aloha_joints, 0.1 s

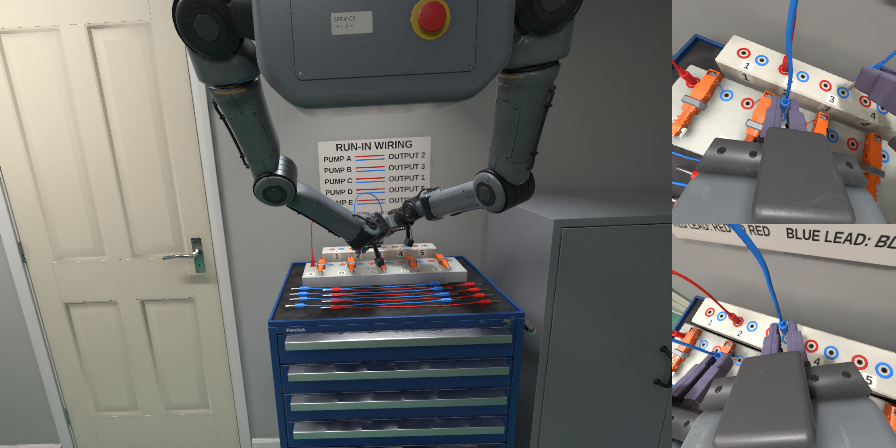R joints 19 8 -24 64 -16 -20 14, 656 -89 133, 73 38 -57, 47 -88 0, 13. L joints 34 -1 -87 50 38 -55 66, 584 6 99, 80 19 -57, 23 -97 0, 12. Torso joints 782. Base. Camera -547 59 463, 97 2 -23, 1 -100 -5
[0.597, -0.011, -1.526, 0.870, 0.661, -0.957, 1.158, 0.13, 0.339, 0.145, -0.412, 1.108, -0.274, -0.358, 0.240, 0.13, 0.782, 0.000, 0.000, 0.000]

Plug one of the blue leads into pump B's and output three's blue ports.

[0.596, -0.016, -1.525, 0.860, 0.659, -0.952, 1.161, 0.00, 0.339, 0.145, -0.413, 1.105, -0.274, -0.355, 0.239, 0.00, 0.782, 0.000, 0.000, 0.000]
